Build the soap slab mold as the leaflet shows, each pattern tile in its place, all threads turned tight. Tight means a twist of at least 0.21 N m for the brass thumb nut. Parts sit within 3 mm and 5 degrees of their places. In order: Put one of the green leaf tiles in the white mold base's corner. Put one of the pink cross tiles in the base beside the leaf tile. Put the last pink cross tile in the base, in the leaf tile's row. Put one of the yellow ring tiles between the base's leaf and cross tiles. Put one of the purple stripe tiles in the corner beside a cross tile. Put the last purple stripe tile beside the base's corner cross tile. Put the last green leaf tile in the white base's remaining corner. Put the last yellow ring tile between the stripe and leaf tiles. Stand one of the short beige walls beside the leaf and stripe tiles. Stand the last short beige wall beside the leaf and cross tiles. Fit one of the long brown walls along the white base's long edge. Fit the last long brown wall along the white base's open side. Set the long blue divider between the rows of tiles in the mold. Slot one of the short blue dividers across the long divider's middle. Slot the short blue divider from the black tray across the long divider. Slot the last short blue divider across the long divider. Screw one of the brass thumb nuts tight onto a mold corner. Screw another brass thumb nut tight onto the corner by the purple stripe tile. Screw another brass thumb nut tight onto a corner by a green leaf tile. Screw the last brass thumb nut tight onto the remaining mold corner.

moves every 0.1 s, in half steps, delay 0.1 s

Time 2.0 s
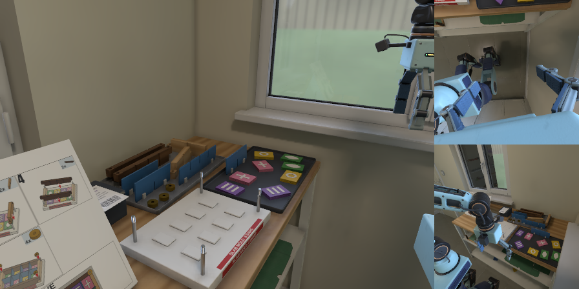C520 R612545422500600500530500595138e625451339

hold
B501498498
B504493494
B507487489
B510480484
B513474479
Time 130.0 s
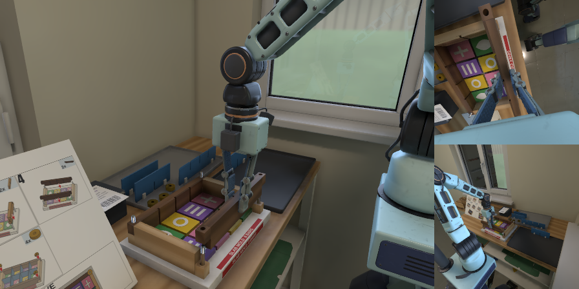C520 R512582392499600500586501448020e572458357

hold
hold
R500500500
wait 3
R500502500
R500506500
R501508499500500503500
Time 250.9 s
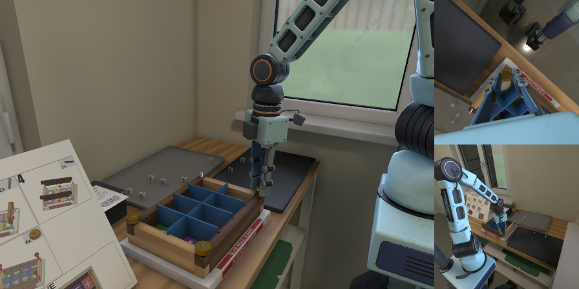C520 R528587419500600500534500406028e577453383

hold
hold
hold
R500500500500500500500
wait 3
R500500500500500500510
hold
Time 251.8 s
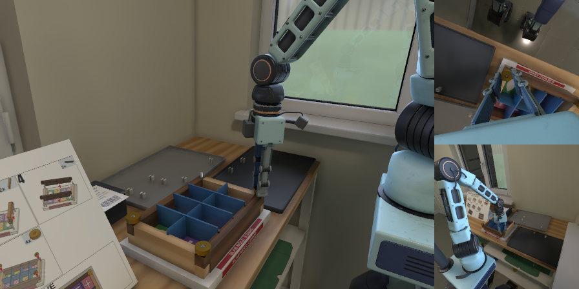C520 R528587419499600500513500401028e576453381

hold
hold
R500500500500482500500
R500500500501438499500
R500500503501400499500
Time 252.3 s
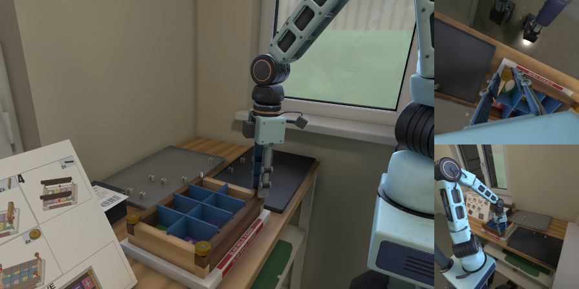C520 R529587419499600500524500403038e576453381

R499500501500388500500
R500500500500388500500
R500500500500388500500
R500500500500386500500
R500500500500390500500
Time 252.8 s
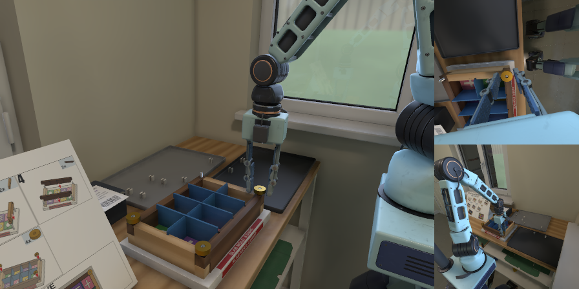C520 R528587419500600500596500474038e577452385

R500500500500388500500
R500500500500388500500
R500500500500386500500
R500500500500388500500
R500500500500390500500
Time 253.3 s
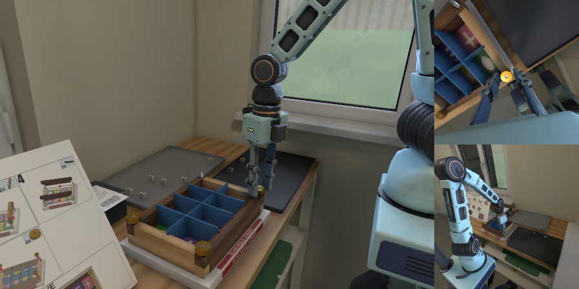C520 R529587419500600500569500572038e579452388

R500500500500386500500
R500500500500384500500
R500500500500386500500
R500500500500388500500
R500500500500388500500
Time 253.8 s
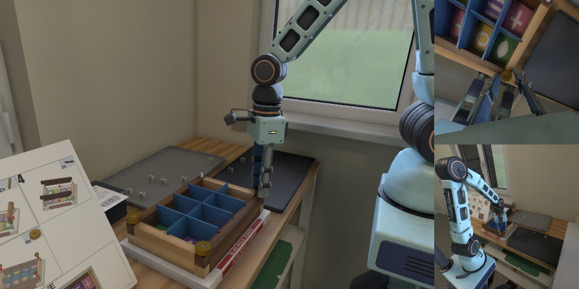C520 R529587419500600500470500595038e580452390

R500500500500386500500
R500500500501388501500
R500500500501386501500
R500500500500386500500
R500500500501406499488
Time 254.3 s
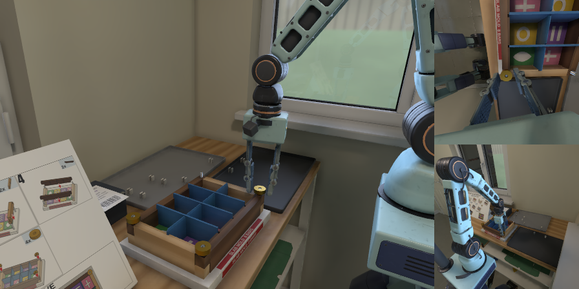C520 R529587419499600500402499520038e581452392

R500500500500448500500
R501500499500486500500
R500500500
R500500500500518500500
R500500500500562500500
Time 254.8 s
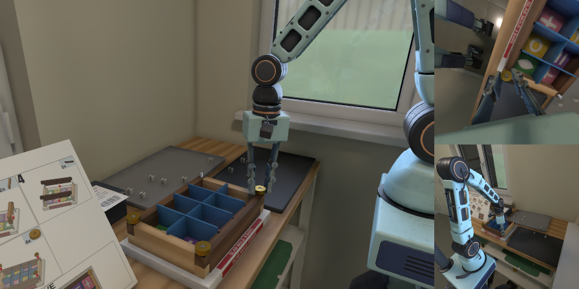C520 R529587419500600500401500488028e582452393

R500500500500598500500
R500500500500612500500e492500488
R500500500500612500500
R500500500499614501500
R499500501499612501500
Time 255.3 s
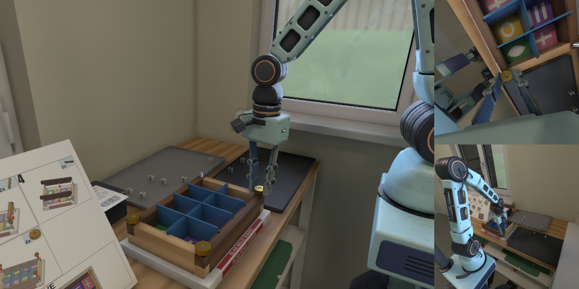C520 R529587419500600501431500572028e580452391

R497500500500616500500
R497500500500612500500
R499500501500612500500
R499500501500614500500
R499500501500612500500
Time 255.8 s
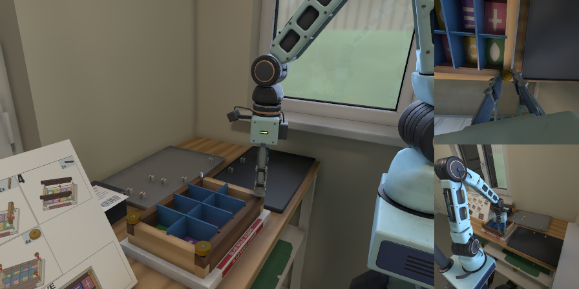C520 R529587419500600500531500595028e580452389

R499500501499612501500
R499500501500614500500
R499500501500614500500
R500502503501614501500e493502483
R500502503501612501500
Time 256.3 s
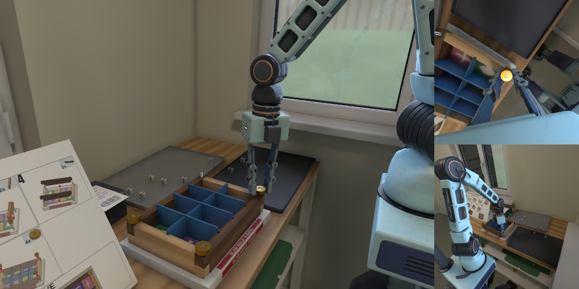C520 R529587419500600500598500518028e578452387

R499500501500612500500
R499500501500614500500
R499500501500612500500
R501502501500612500500
R501502501500614500500
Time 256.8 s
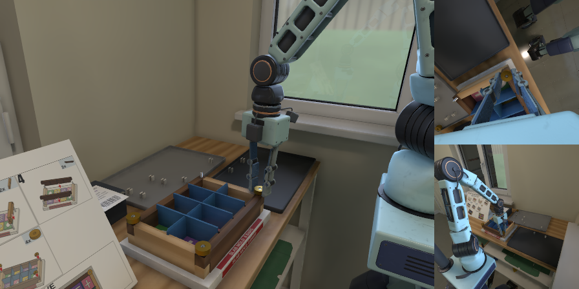C520 R529587419500600500563500422028e576452384

R500502500500594500500
R500502500500552500500
hold
hold
R500500500501500499510
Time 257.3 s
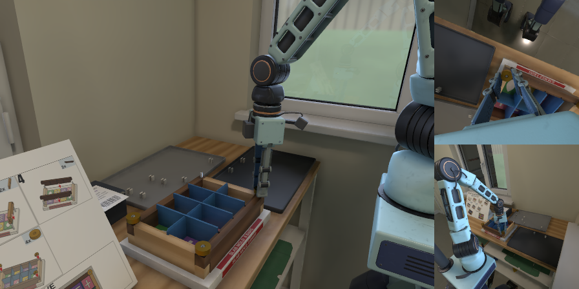C520 R529587419499600500513500401028e575453381

hold
R500502500500498500500
hold
R500500500500496500500
R500498500500462500500
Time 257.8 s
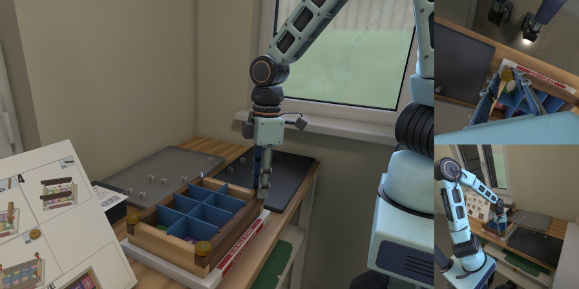C520 R529588419500600500514500401038e575453381

R500500500500416500500
R500500500500392500500
R500500500500386500500
R500498500500390500500
R499500501500390500500
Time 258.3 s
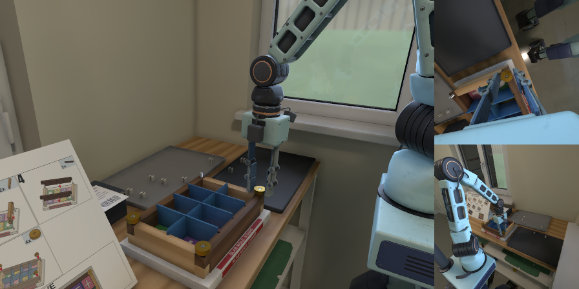C520 R529588419500600500583500445038e577452384

R500500500500388500500
R500500500500388500500
R501500501500386500500
R500500500500386500500
R500500500500388500500
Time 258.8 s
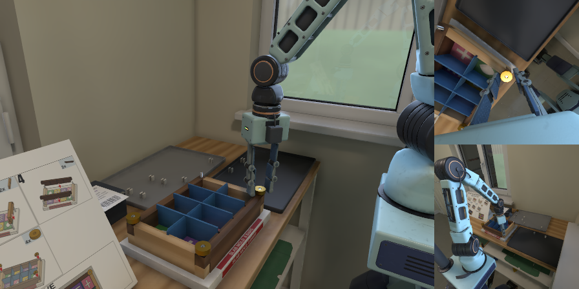C520 R529588419500600500589500547038e578452388

R500500500500388500500
R500500500500386500500
R500500500500388500500
R500500500500388500500
R500500500500386500500
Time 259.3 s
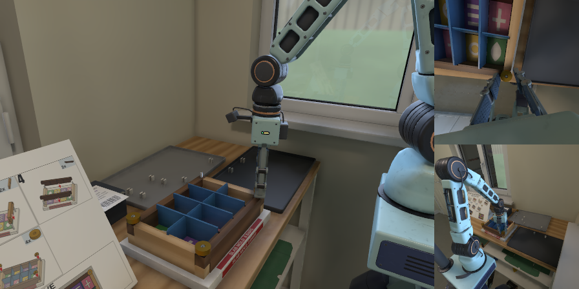C520 R529588419500600500503500600038e580452390

R500500500500386500500
R500500500500386500500
R500500500500386500500
R500500500501388501500
R500500500501386501500
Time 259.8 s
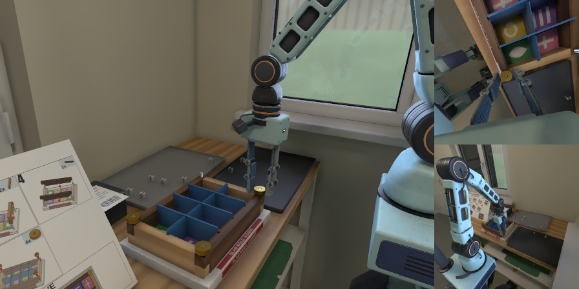C520 R528588419500600500413500549038e581452392

R500500500501392499488e500500500
R500500500501428499500
R500500500500470500500
hold
R500500500500502500500
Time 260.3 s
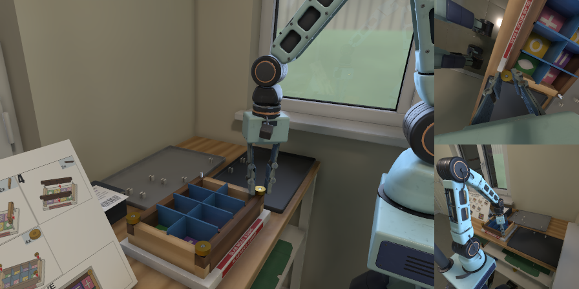C520 R529588419500600500401500486028e581452393

R500500500500538500500
R500500500500584500500
R500500500500608500500
R500500500500614500500
R500500500499614501500
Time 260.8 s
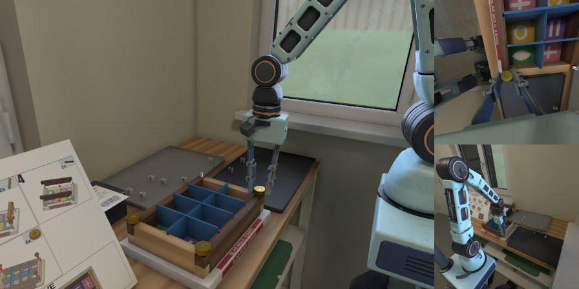C520 R529588419500600501412500548028e581452392

R500500500499612501500
R499500501500612500500
R499500501500612500500
R499500501500614500500
R499500501500616500500
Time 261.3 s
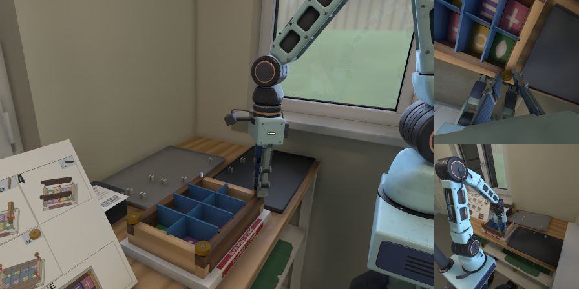C520 R529588419500600500498500600028e580452390

R499500501500614500500
R499500501499614501500e494500486
R499500501499614501500
R499500501500612500500
R499500501500612500500
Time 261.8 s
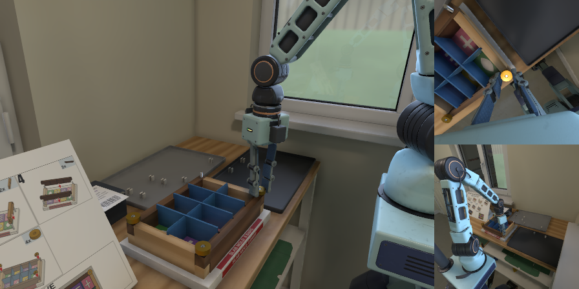C520 R529588419500600500587500549028e578452388

R500500503500614500500
R500500503500614500500
R500500503501614499500
R500500503501614499500
R500502500500612500500
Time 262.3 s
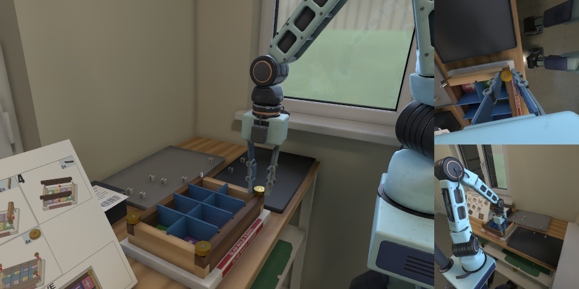C520 R529588419500600500585500447028e577452385

R500502500500614500500
R500502500500610500500e489504477
R500502500500576500500
hold
R500500500501506499500
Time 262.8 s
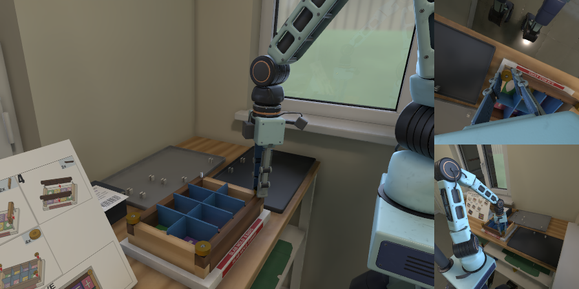C520 R529588419500600500514500401028e575453381

hold
hold
R500500500500498500510
hold
hold
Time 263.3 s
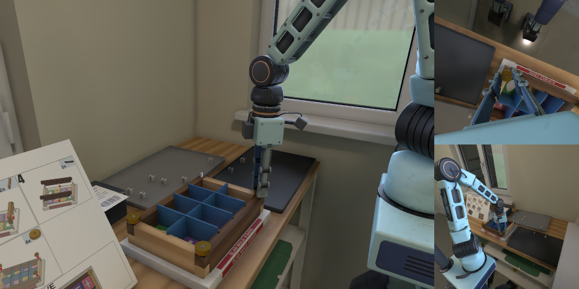C520 R528588419500600500514500401033e574453380

hold
R500500500500496500500
R500500500500462500500
R500500500500418500500
R501500501500392500500
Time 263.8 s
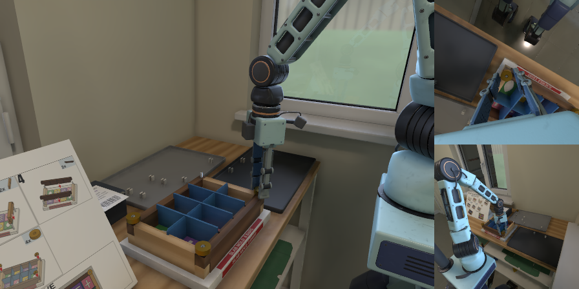C520 R528588419500600500534500406038e575453381

R501500501500388500500
R500500500500388500500
R499500501500386500500
R499500501500386500500
R500500500500390500500
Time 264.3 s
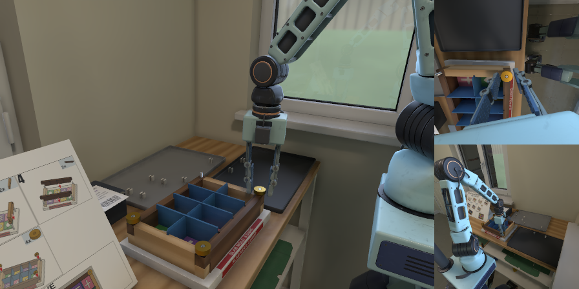C520 R529588419500600501599500485038e577452385

R500500500500388500500
R500500500500386500500
R500500500500388500500
R501500499500388500500
R500500500500388500500
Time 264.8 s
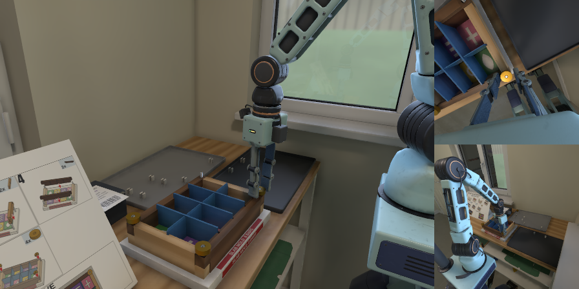C520 R529588419500600501562500579038e579452388

R500500500500386500500
R500500500500386500500
R500500500500386500500
R500500500501388499500
R500500500501388499500
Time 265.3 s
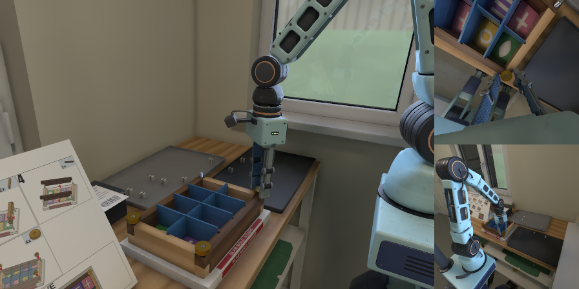C520 R529588419500600500460500592038e580452391

R500500500500388500500
R500500500500388500500
R500500500500390500500
R500500500500392500488
R500500500500426500500
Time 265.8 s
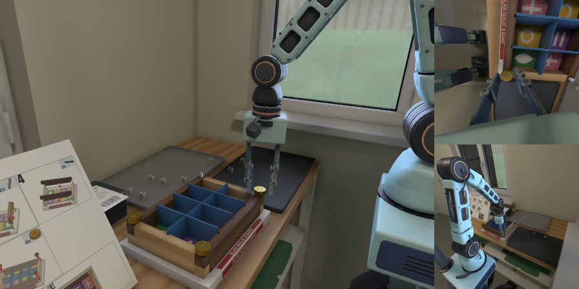C520 R529588419500600500400500509038e581452393

R500500500500472500500
hold
R500500500500504500500
R500500500500540500500
R500500500500586500500
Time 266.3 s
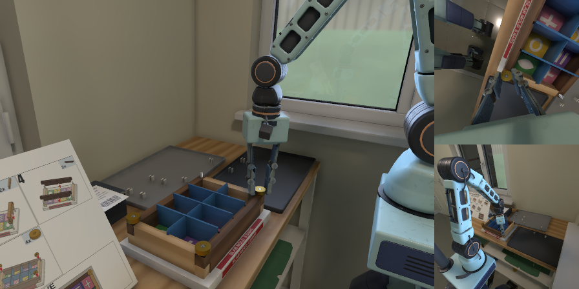C520 R529588419500600500400500491028e581452394

R500500500500612500500
R500500500500618500500
R500500500500618500500e494500486
R500500500500620500500
R497500500500618500500
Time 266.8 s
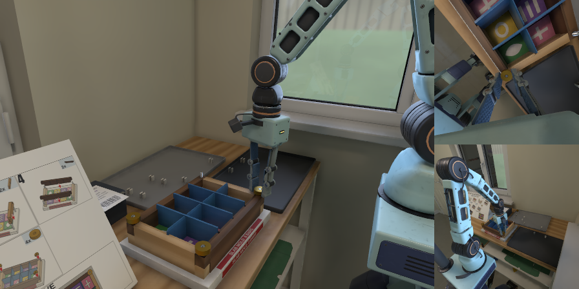C520 R529588419500600500443500582028e580452391

R499500501499618501500
R499500501499618501500
R499500501500618500500
R499500501500618500500
R499500501500618500500
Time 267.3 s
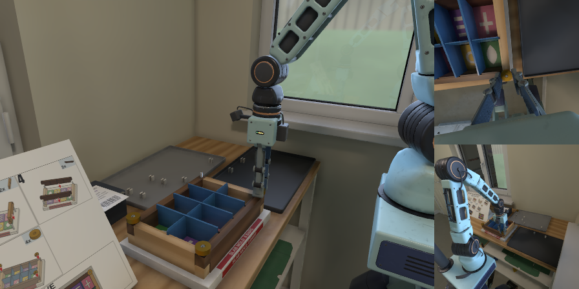C520 R529588419500600500548500588028e579452389

R499500501500618500500
R499500501500618500500
R500500503500616500500
R500500503500616500500e491502484
R500502503500618500500
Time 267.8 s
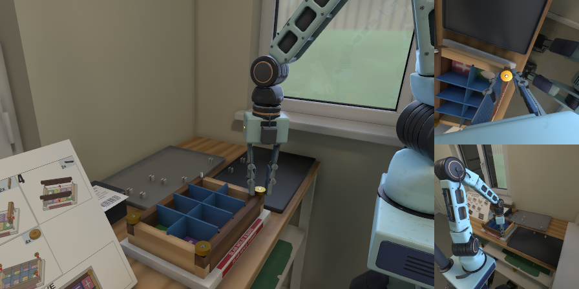C520 R529588419500600500600500495028e578452387

R499502501501618499500
R499502501501616499500
R500502500500614500490
R500502500501590501490
R500502500500552500490
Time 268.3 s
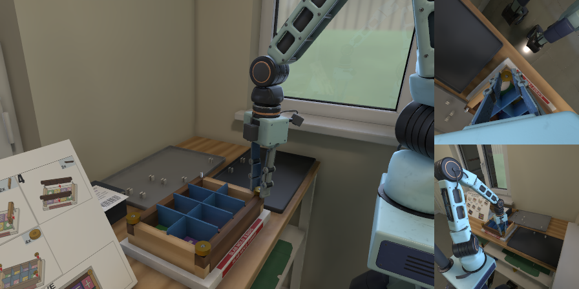C520 R529588419500600500543500410028e575453383

R500500500500534500500
R500500500500530500500
R500500500500530500500
R500500500500530500500
R500500500500522500500
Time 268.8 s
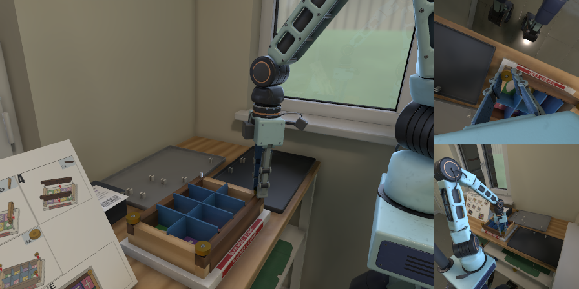C520 R529588419500600500512500401027e575453381

hold
hold
R500500500500502500511
hold
hold
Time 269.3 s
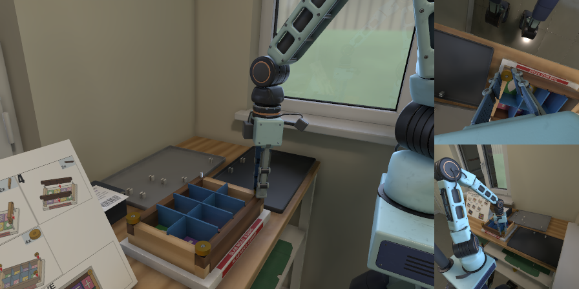C520 R528588419500600500506500400034e575453380

hold
hold
hold
R500478500
R496454502500498500500
R476440508500482497500
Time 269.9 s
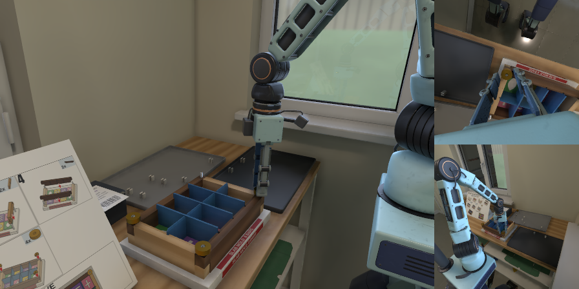C520 R528585419499600500505500400039e577452381

R450440517501462493497
R416472524504438490500
R394506528504420490496
R383526532507412490500
R386526534508414494500
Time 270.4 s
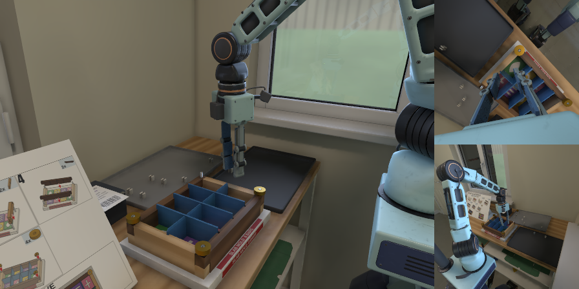C520 R508577425507600504554500416039e566456379

R383524535510412495500
R380524535511412497495
R384524533511412499500
R383524535511412502500
R380524535511412502500
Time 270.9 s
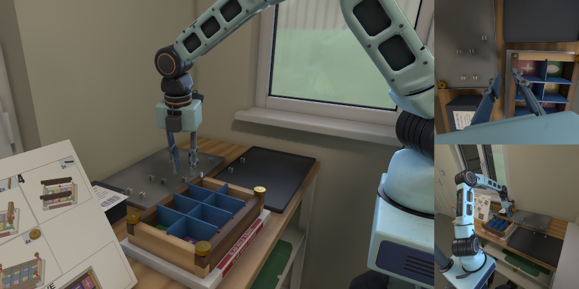C520 R477583434503598518599500483031e543471383

R381524533513412504497
R381522533513410506500
R381522533510412509500
R380522535511412512500
R379522533509412514497
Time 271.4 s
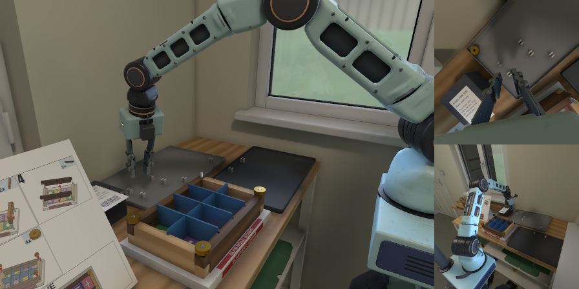C520 R445590443483596523579500561028e531485394

R381520530508414512500
R388520531506420514500
R414516527504436514500
R443510519502458510500
R471502509500478506500
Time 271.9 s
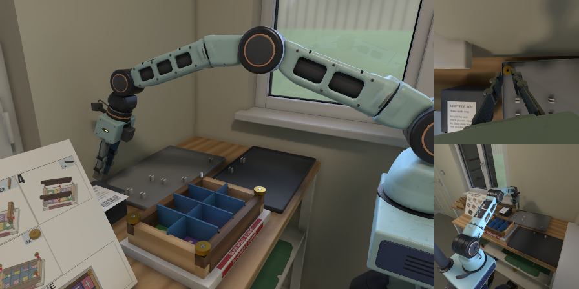C520 R418595451463593508521500598025e524507415

hold
hold
hold
hold
R495504503502508504494
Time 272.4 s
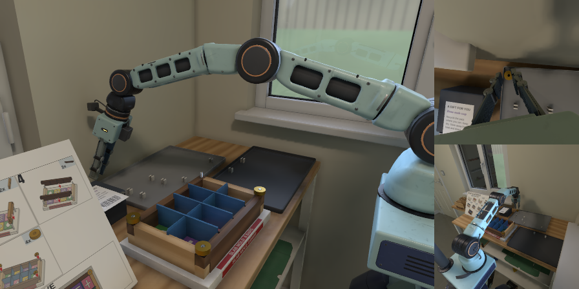C520 R415595451461592506515500599025e523513417

R489506506502518507484
R484512509502526510500
R478514515503532511485
R479514511503530511500
R484512509505526510500
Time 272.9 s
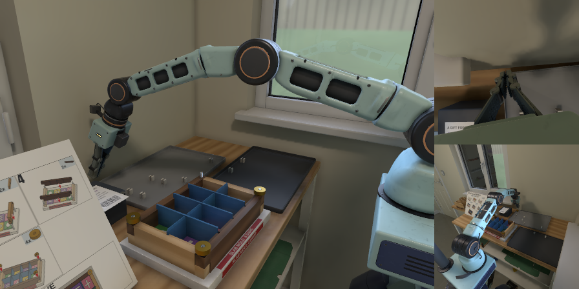C520 R411598454456589516536500593000e522513414

R492514506503516505500
R499516501
R501516501501502501500
R501516499
R503514497
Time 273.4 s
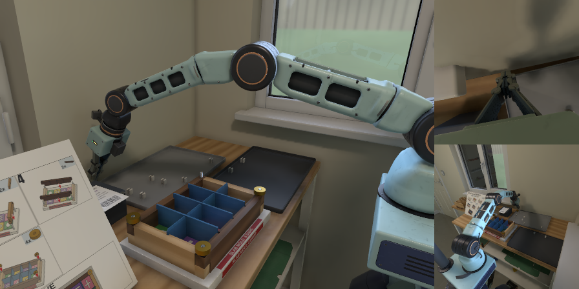C520 R410602455455586523545500589000e520514410

R504508498
R508506497499500499500
R511506494
R514504494498500496500
R519506490497500495500
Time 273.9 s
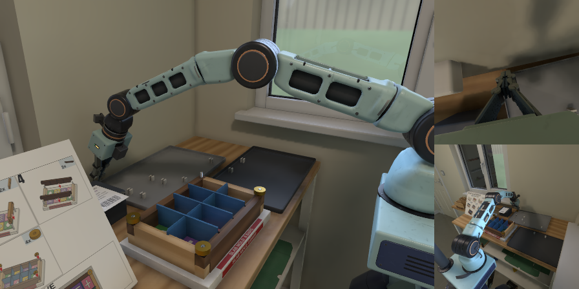C520 R412604454456587522545500589000e520513410

R525504487497500492500
R533504484495500488500
R538502478491500484500
R543502476490500481500
R544502478489498479500
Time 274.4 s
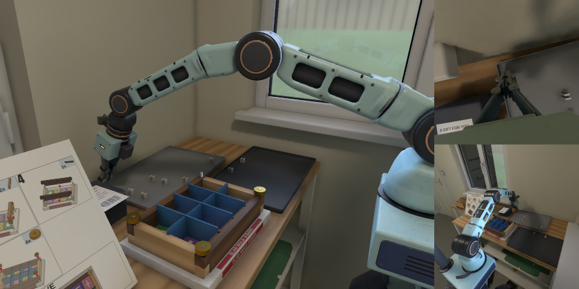C520 R420604450465592517545500589000e522509409

R544502478490498481500
R546500479490500481500
R544500478490500481500
R537502482491500484500
R528502487494500486500
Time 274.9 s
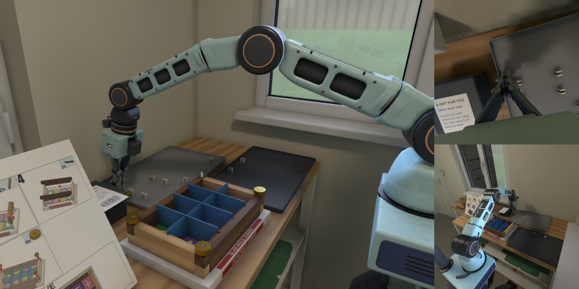C520 R432605444482598509545500590000e523506410

R515500492497500492500
hold
hold
hold
R496482502499500499500
R495466503498496496508
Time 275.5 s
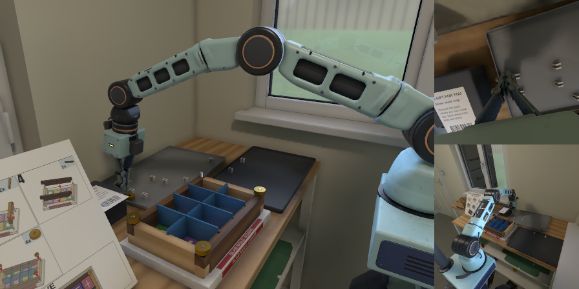C520 R435605442487599506545500589000e523507410

R500464500498472496500
R507476495498444496516
R510484495500420494500
R512494495501404493514
R515498492501398493500
